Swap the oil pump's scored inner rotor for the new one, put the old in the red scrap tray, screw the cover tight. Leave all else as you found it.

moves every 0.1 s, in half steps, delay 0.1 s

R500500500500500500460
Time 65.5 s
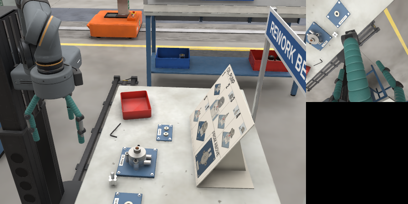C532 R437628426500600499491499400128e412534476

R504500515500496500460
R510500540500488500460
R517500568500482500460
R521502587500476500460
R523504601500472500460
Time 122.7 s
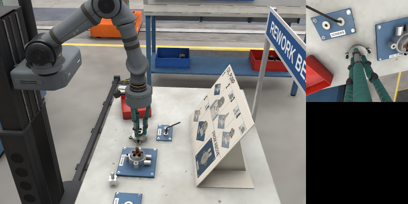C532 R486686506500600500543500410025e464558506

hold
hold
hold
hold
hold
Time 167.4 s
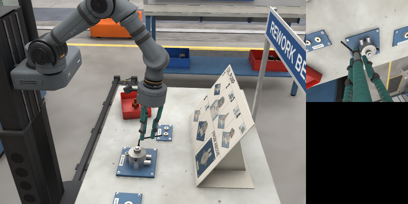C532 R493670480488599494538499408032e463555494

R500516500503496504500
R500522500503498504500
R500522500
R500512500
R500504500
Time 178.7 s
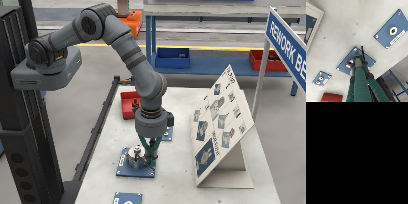C532 R496677448500600501478500403002e460564472

R396498500
R403498536500496500500
R420500566501494503500
R451500590501494503500
R477500595
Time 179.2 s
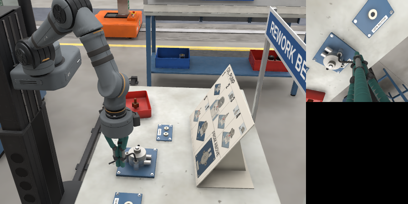C532 R471677451501600499483499401002e444554471

R491500562
hold
hold
R499502497502498501500
R500500500
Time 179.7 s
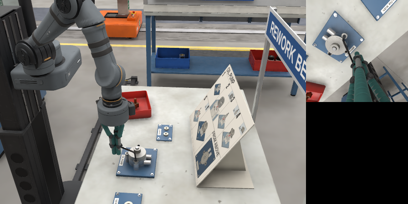C532 R467677464500600500484500401002e444550477

hold
hold
hold
hold
R503502499
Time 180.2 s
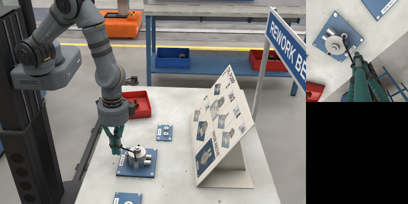C532 R467677464500600500485500401002e444550477

hold
R500500500
hold
hold
R526500539
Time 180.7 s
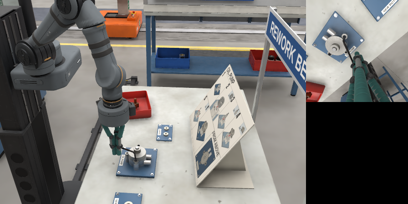C532 R468677464500600500485500401002e445551477

R554500572500498500500
R581500567497494501500
R598500540500494500500
R603502498
R598502462501496498500
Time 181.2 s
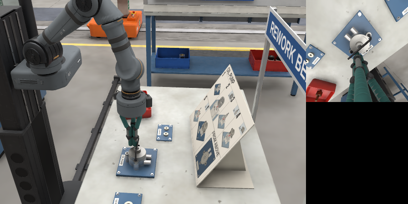C532 R484677477499600499488499401002e456552487

R576502432501494498500
R553500412499496497500
R517500399497496496500
R482500397497496496500
R445500410499496497500
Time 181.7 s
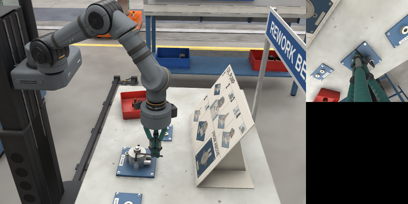C532 R501677458499600500492500400002e464563478

R421498434500494500500
R403498467498494499500
R397498502500496500500e433464488
R406498540499496502500e445464509
R420500566501496503500
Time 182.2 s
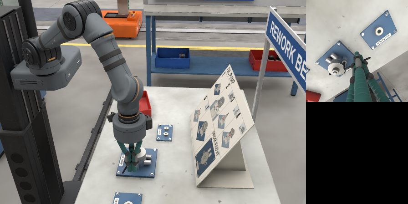C532 R480677444501600499497499400002e449559468

R451500590502496501500
R483500602502496501500
R521500601501494503500
R552500591
R578502568503496504500
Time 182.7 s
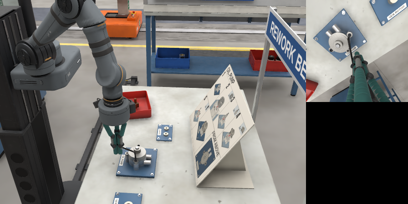C532 R470677467501600499501499400002e446550480

R596502541502494501500
R602500504
R600500470501496498500
R585502438
R563502417499504497500
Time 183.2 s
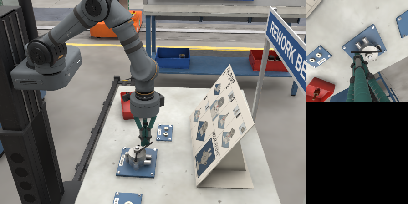C532 R495677474499600500505500400002e462556487

R534500414497546496500
R507500419496590498500
R485500429496606498500
R472500438498604499500
R461500451498596499500
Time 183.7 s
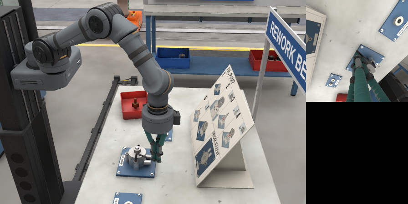C532 R502677453500600501452500412002e465565476

R456500462497588501500
R456500472499576502500
R460500481499560502500
R471500491499536502500
hold
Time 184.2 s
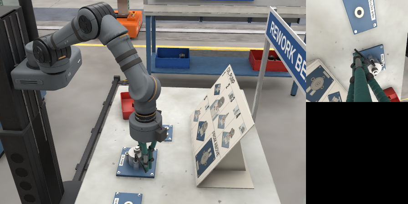C532 R494677444501600500404501470002e459562470

hold
R489502499
R491502500502500501500
R500502504
R509500509
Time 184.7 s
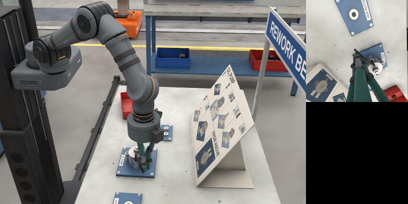C532 R493677444501600500403501476002e459562470

R510484507e497496507
R505466504501498498528
R499458502509498485500
R498460504519500469500
R488466501524500458500
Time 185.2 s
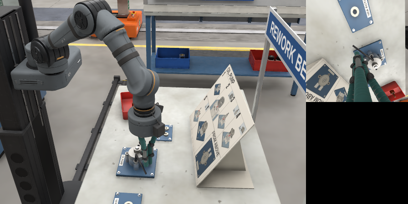C532 R495671445505600503403505476006e456559471

R481474498525500452500
R475484497526500450500
R473494496524500449500
R473502496524500449500
R473506496522502449500
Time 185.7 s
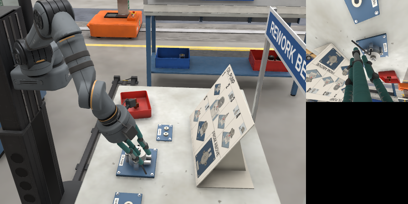C532 R489665445545586523415549482030e432557458

R476510495522502449500
R478516496520502448500
R484520497520502448500
R488524497518502447500
R491526496518504449500e466636455
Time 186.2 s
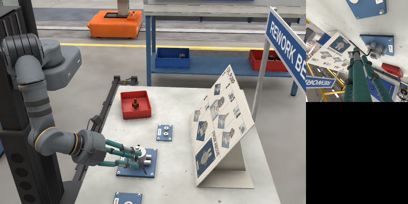C532 R483668444578550537447585496030e414579441

R494526499518504449500
R498528499517504450500
R498526499514506456500
R496518503508504473500
R498512504
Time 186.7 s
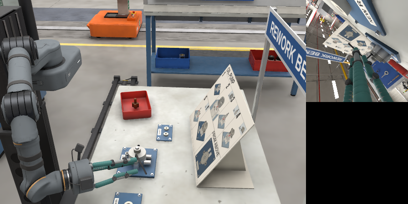C532 R482675443592504539491599511030e407618437

hold
hold
hold
R514502504502496501500
R526504510504492502500
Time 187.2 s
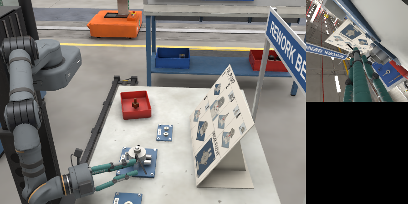C532 R482676444592500538495599513030e406623438

R526504510502494501500
R519500507
R509500504
R503500504
hold
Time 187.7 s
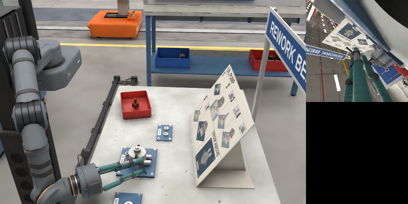C532 R487677446591500542494599514030e411624439

R500500500500500500470
hold
hold
hold
hold
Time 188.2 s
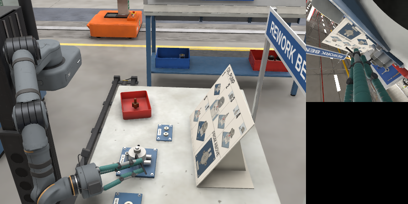C532 R487677446591500542494599514019e411624439

hold
hold
hold
hold
hold
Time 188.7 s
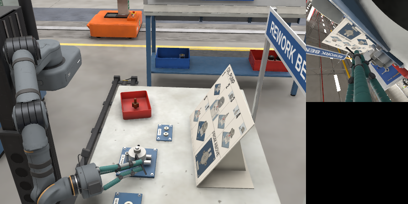C532 R487677446591500542494599514011e411624439

R501496498
R501490498
R501482498
R500474500499498502500
R499468502490494511500
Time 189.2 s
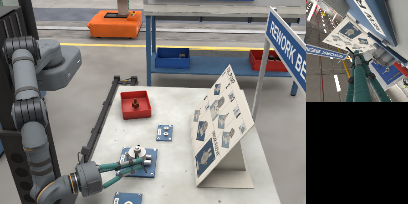C532 R487674446591500542494599514011e411622438

R497466505482488520500
R495466515476482528500
R491470524471478533500
R486478533467474533500
R484484539466470530500
